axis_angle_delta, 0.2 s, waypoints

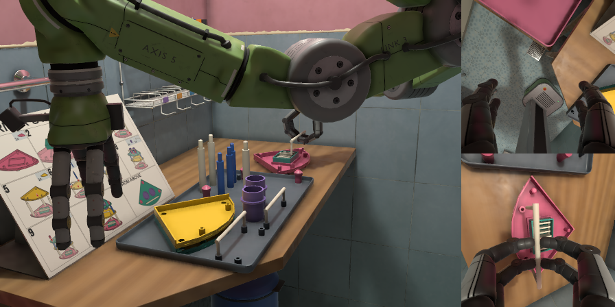R 544 -384 86, 38 11 -92, 90 21 39, 5, tips 18 -11 130, 18 10 131, -18 10 131, -18 -11 131. L 330 451 197, 0 0 -100, 71 -70 0, 126, tips 18 74 147, 18 -74 147, -18 -74 147, -18 74 147. Base. Camera -141 731 409, 63 -73 -27, -77 -64 -4

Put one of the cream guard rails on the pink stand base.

right position: -0.1 -0.4 -1.9; rotation: -0.84 -0.35 -0.42 0.5; gripper: 0.3; thumb: 0.0 0.1 0.0; index: 0.0 -0.2 -0.1; middle: 0.0 -0.3 -0.1; ring: 0.0 0.2 -0.1
left position: 0.0 0.0 0.0
base: 0.0 0.0 0.0
